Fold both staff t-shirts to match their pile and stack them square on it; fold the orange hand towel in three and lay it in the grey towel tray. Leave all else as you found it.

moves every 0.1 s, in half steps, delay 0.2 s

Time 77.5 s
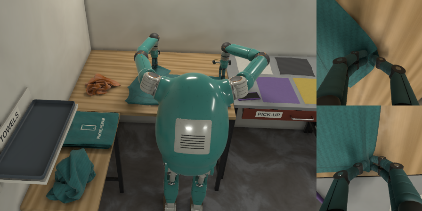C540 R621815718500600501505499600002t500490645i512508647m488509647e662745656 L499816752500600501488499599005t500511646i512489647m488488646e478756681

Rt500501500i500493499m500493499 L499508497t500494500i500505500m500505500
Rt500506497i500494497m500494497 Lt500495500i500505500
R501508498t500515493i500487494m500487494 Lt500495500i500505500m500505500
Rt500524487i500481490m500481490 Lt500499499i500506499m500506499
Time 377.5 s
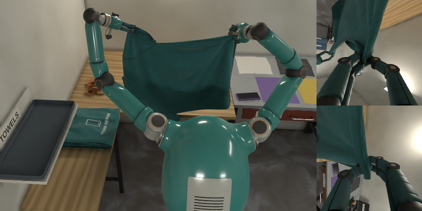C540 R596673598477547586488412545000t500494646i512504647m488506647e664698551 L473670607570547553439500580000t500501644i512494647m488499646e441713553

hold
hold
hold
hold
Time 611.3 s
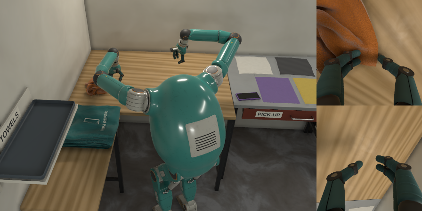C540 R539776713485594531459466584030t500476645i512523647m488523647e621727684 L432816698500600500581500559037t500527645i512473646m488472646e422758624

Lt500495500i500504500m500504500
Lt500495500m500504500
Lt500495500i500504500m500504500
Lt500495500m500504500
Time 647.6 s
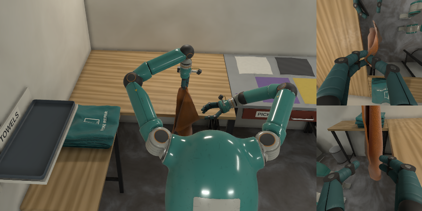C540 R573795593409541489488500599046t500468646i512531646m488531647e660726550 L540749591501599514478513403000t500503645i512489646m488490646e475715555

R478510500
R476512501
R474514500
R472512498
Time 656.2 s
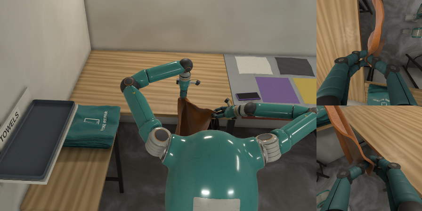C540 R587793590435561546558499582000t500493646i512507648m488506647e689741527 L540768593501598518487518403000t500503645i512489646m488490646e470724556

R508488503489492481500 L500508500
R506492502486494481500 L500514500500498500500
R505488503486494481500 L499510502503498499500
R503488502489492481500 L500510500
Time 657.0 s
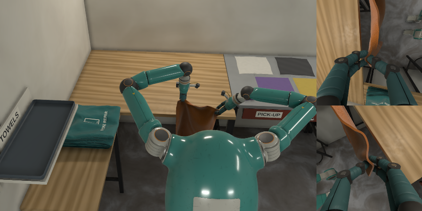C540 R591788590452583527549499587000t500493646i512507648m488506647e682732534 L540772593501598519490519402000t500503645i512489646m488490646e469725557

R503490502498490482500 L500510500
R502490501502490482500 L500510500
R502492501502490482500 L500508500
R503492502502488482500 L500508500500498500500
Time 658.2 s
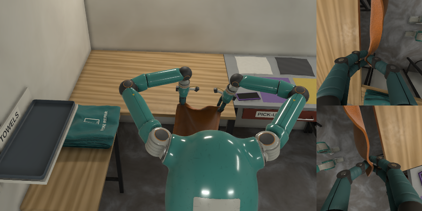C540 R593783590481596520524485596000t500493646i512507648m488505647e670725543 L540778593501598521493521402000t500503645i512489646m488490646e468728557

R500492500502492487500 L500506500500498500500
R500494500502492487500e481482507 L500506500
R500494500502492487500 L500506500
R500494500500492488500 L500506500
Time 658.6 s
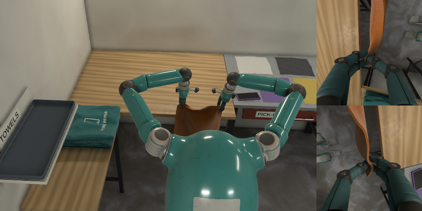C540 R593782591489597520516482597000t500493646i512507648m488505647e666722545 L540780593501598521493521402000t500503645i512489646m488490646e468728557

R500496500500492488500 L500506500
R500496500500492488500 L500504500501498498500
R498494499500492488500 L499504502
R500494500501494491500 L499504502
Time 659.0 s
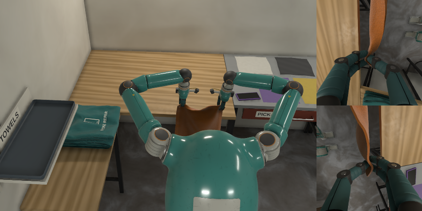C540 R593781591497598520509480598000t500493646i512507648m488505647e663720546 L540781593501598521494521402000t500503645i512489646m488490646e468729557

R500498500502496494500
hold
hold
hold
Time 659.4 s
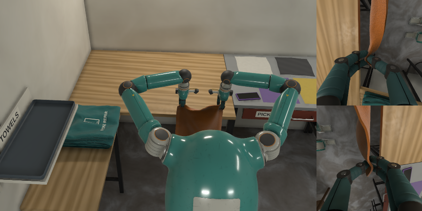C540 R593780591501598521505479598000t500493646i512507648m488505647e661719547 L540782594501598521494521402000t500503645i512489646m488490646e468729557

hold
hold
hold
hold
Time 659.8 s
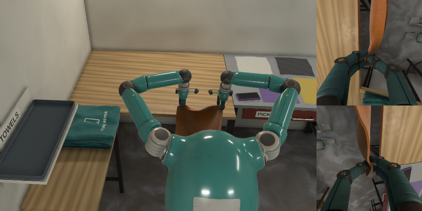C540 R593780591501598521505479598000t500493646i512507648m488505647e661719547 L540782593502598521494521402000t500503645i512489646m488490646e468729557

hold
R501510503 L499510502
R502522508497500501500 L498522506499500502500
R502532511 L499532509497500501500
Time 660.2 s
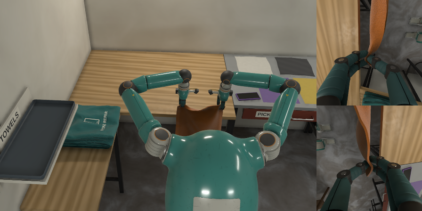C540 R593780591501598521505479598000t500493646i512507648m488505647e661720547 L540782594502598521494521402000t500503645i512489646m488490646e468729557

R503532514497500501500 L500532512497500501500
R503534514 L498532513497500501500
R503534517498500499500 L497534515497500501500
R503534521497500501500 L498536518497500501500
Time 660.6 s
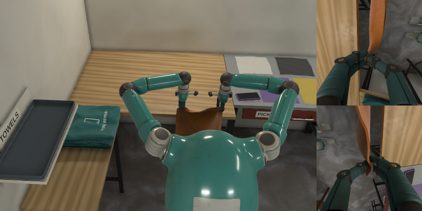C540 R594787593500598519505481598000t500493646i512507648m488505647e660724549 L539788596501598520494520402000t500503645i512489646m488490646e469733558

R502534523497500501500 L500534522497498501500
R503534528496500499500 L501534524496498499500
R502534530496500499500 L501532527496500499500
R501532534496500499500 L501532532496500499500
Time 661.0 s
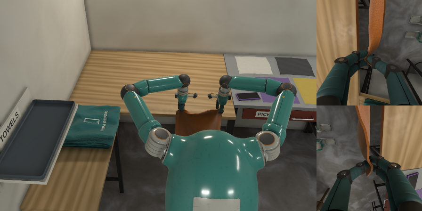C540 R594794598501599517505483598000t500493646i512507648m488505647e658729552 L539796600500599517495517402000t500503645i512490646m488490646e470737560

R502530537496500499500e478516515 L500530536496500499500e521514512
R502526540494500501500e477514513 L502528537494500501500e526508512
R502524540 L502524537e524512511
R504520538497500501500 L503518535497502501500
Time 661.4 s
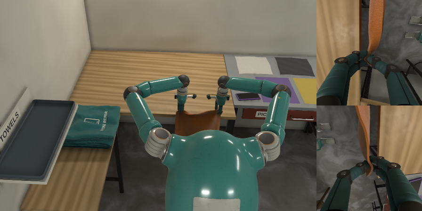C540 R595802606501599512505488599000t500493646i512507648m488505647e654733555 L539803608500599512495512401000t500503645i512490646m488490646e475741562

R503518535496500499500 L501516532496502499500
R501510534 L501512532496500499500
R502510533497500501500 L502510530
R502508530497500501500 L502508526497500501500
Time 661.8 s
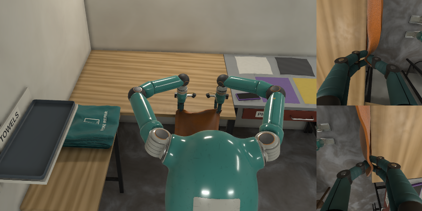C540 R595805613500600509505491599000t500493646i512507648m488505647e649737558 L540807614501600509495509401000t500503645i512490646m488490646e480744565

R501506527497500501500 L502506523497500501500
R501502517
hold
hold
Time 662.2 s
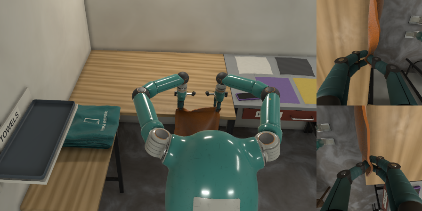C540 R596807619500600507505493600000t500493646i512507648m488505647e644739559 L540808619500600507495507400000t500503645i512490646m488490646e484745566

hold
hold
hold
L501500503
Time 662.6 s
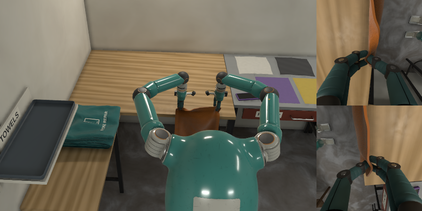C540 R596807620500600507505493600000t500493646i512507648m488505647e644739559 L540808619500600507495507400000t500503645i512490646m488490646e483745566

hold
L499500502
hold
hold
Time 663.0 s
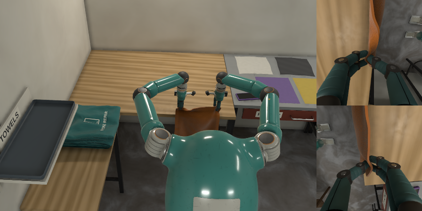C540 R596807620500600507505493600000t500493646i512507648m488505647e644739559 L540808620500600507495507400000t500503645i512490646m488490646e484745566

hold
hold
B505500500
B515500500
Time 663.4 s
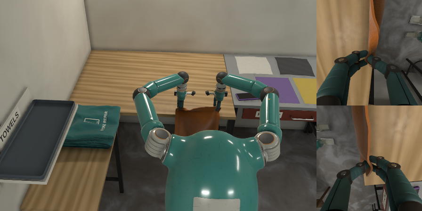C540 R596807620500600507505493600000t500493646i512507648m488505647e644739559 L540808620500600507495507400000t500503645i512490646m488490646e484745566

R499502504498500499500 B527500500
R500506507 L500506507497500501500 B538500500
L501504506 B548500500
B555500500
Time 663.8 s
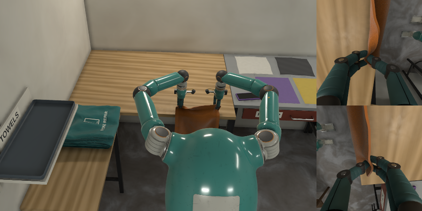C540 R596807630500600507505493600000t500493646i512507648m488505647e644739570 L540808630500600507495507400000t500503645i512490646m488490646e484745576

B561500501
B565500501
B566500500
B565500500
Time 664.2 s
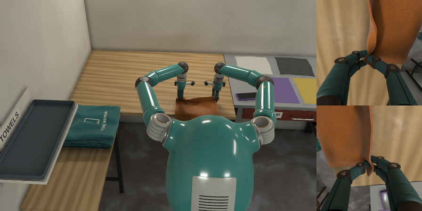C540 R597807652500600507505493600000t500493646i512507648m488505647e646739595 L541808652500600507495507400000t500503645i512490646m488490646e486745602

B561500500
B555500500
B548500500
B538500500
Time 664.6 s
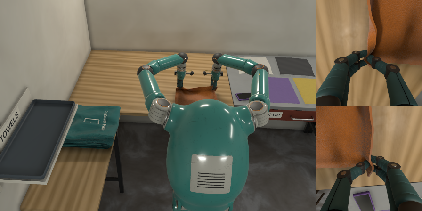C540 R598807680500600506505494600000t500493646i512507648m488505647e647739622 L543808680500600506495506400000t500503645i512490646m488490646e487745628

B528500500
B516500500
hold
hold
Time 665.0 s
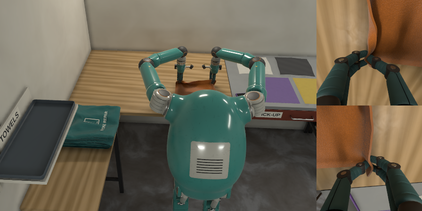C540 R599807695500600506505494600000t500493646i512507648m488505647e647739635 L543809695500600506495506400000t500503645i512490646m488490646e488745641

hold
hold
hold
hold
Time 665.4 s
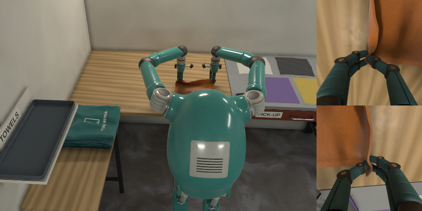C540 R599807695500600507505493600000t500493646i512507648m488505647e647739635 L543808695500600507495507400000t500503645i512490646m488490646e488745641

hold
hold
hold
hold
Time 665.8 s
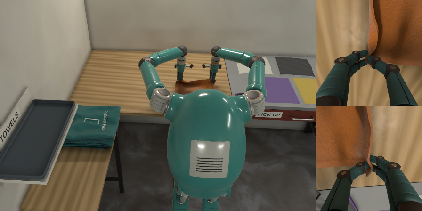C540 R599807695500600507505493600000t500493646i512507648m488505647e647739635 L543808695500600507495507400000t500503645i512490646m488490646e488745641

hold
hold
hold
hold
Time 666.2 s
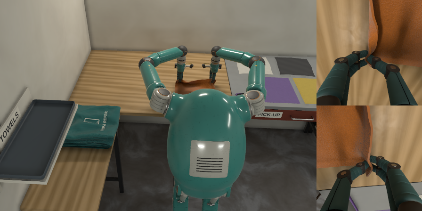C540 R599807695500600507505493600000t500493646i512507648m488505647e647739635 L543808695500600507495507400000t500503645i512490646m488490646e488745641

hold
hold
B508500499
B523500499
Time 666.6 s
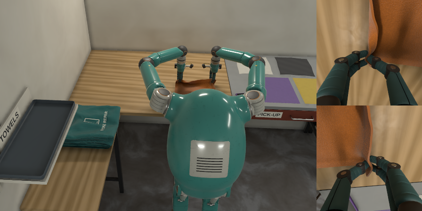C540 R599807695500600507505493600000t500493646i512507648m488505647e647739635 L543808695500600507495507400000t500503645i512490646m488490646e488745641

B536500498
B541500498
B535500498
B519500499
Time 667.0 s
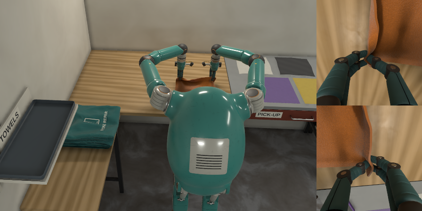C540 R600807705500600507506493600000t500493646i512507648m488505647e649739647 L545808706500600507495507400000t500503645i512490646m488490646e489745654

hold
hold
hold
hold
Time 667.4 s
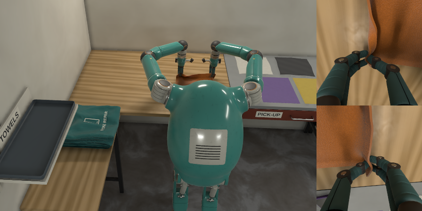C540 R601807712500600507506493600000t500493646i512507648m488505647e649739652 L545808712500600507494507400000t500503645i512490646m488490646e489745660

hold
hold
hold
hold
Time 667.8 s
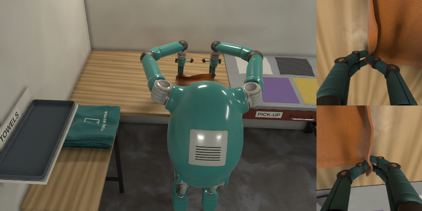C540 R601807712500600507506493600000t500493646i512507648m488505647e649739652 L545808713500600507494507400000t500503645i512490646m488490646e489745659

hold
R499494494 L499494497
R499486487503500499500 L500486493
R500480486506500499500 L500482488
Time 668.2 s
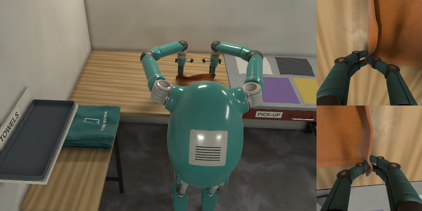C540 R601807712500600507506493600000t500493646i512507648m488505647e649739652 L545808712500600507494506400000t500503645i512490646m488490646e489745659

R499480483504498501500 L499484487503500499500
R499482483504498501500 L499484487
R499482480504500501500 L500484486
R498482477506500499500 L501486484
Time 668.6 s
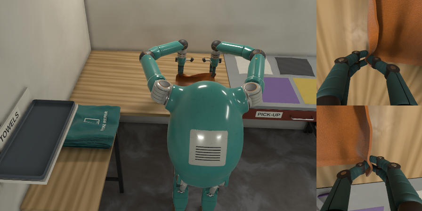C540 R601803709500600510505490599000t500493646i512507648m488505647e653736650 L545805710500600508494508400000t500503645i512490646m488490646e487743658

R498484474506500499500 L500490481503500499500
R499488473506500499500 L497492479
R498488470506500502500 L497492476
R498488467506500502500 L499492476501500498500
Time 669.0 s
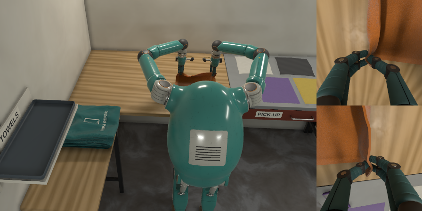C540 R601799704501599514505486599000t500493646i512507648m488505647e658733648 L545802707500600509494509401000t500503645i512490646m488490646e484742657

R499490466506500499500 L499492473503500499500
R498492463506500499500e518480488 L498496470
R498494463507500500500 L498498470503500499500
R498498463507500500500 L500500471503500499500
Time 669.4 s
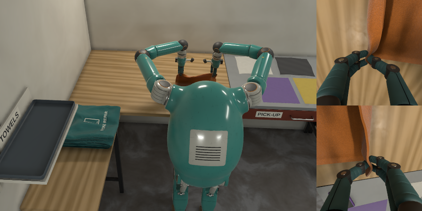C540 R600797696501598520505480598000t500493646i512507648m488505647e662730645 L545800700501599511494511401000t500503645i512490646m488490646e480740656

R498502463506500499500 L500502471503500499500
R498506463506500499500 L498504470
R498510463507500500500 L497508469502500501500
R497512465507500500500 L498510470502500501500e486494493
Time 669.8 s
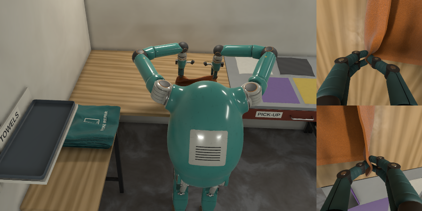C540 R600797689501597525505475597000t500493646i512507648m488505647e666728642 L545800695501599513495513401000t500503645i512490646m488490646e476740654

R499514466506500499500 L500510471503500499500
R499514468506500499500 L500510474
R498514470504500501500 L498512477
R497514472504500501500 L497514479502500501500
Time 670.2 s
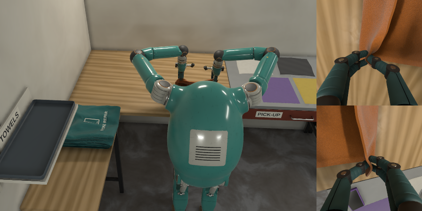C540 R600800681502595530505470595000t500493646i512507648m488505647e668728641 L544803688501599515495515401000t500503645i512489646m488490646e474740653

R498516474504498501500 L499514480
R498518477506498499500e503500499 L500514481
R499520480 L499514483501500498500
R499518480503500499500 L498516484
